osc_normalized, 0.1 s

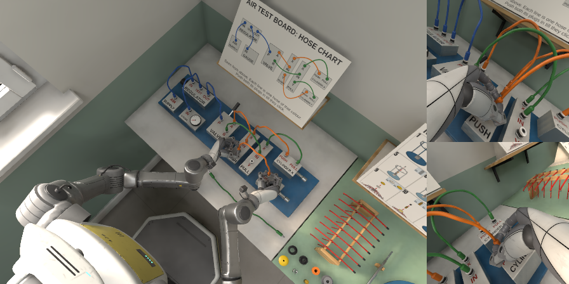R 613 -170 825, 72 45 -53, 50 -86 -5, 0, tips 18 41 121, 20 63 123, 7 48 68, -11 46 60. L 634 -11 789, 55 -70 -46, -77 -63 4, 0, tips 18 -40 121, 20 -62 122, 7 -49 68, -11 -46 60. Base. Camera 329 -218 2036, 20 24 -95, 61 -79 -7

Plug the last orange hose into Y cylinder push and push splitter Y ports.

[0.000, 0.000, 0.000, 0.000, 0.000, 0.000, 0.99, 0.000, 0.000, 0.000, 0.000, 0.000, 0.000, 0.000, 0.000, 0.000, 0.000, 0.000, 0.000, 0.002, 0.002, -0.007, 0.000, 0.000, 0.000, 0.99, 0.000, 0.000, 0.000, 0.000, 0.000, 0.000, 0.000, 0.000, 0.000, 0.000, 0.000, 0.000, 0.000, 0.000, 0.000]
